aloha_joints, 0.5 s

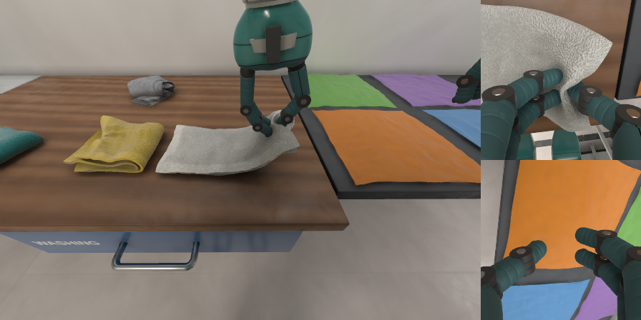R joints 82 99 -87 137 63 -54 48, 394 -320 931, 42 4 -91, 85 33 41, 27, tips 0 -22 145, 12 22 147, -12 21 147. L joints 85 27 -72 91 -100 81 -14, 428 -51 880, 0 -13 -99, -8 -99 13, 2, tips 0 14 145, 12 -6 147, -12 -5 146. Torso joints 478. Base. Head 0 45. Camera 189 0 1034, 71 0 -71, 0 -100 0
[1.489, 0.468, -1.264, 1.583, -1.739, 1.414, -0.251, 0.02, 0.000, 0.014, 0.145, 0.012, -0.006, 0.147, -0.012, -0.005, 0.146, 1.424, 1.727, -1.520, 2.395, 1.104, -0.945, 0.844, 0.21, 0.000, -0.022, 0.145, 0.012, 0.022, 0.147, -0.012, 0.021, 0.147, 0.478, 0.000, 0.000, 0.000, 0.001, 0.785]

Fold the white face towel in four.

[1.354, 0.733, -1.117, 1.772, -1.640, 1.280, -0.393, 0.00, 0.000, 0.000, 0.139, 0.012, 0.004, 0.142, -0.012, 0.005, 0.142, 1.424, 1.727, -1.520, 2.395, 1.104, -0.946, 0.844, 0.21, 0.000, -0.022, 0.145, 0.012, 0.022, 0.147, -0.012, 0.021, 0.147, 0.478, 0.000, 0.000, 0.000, 0.001, 0.785]
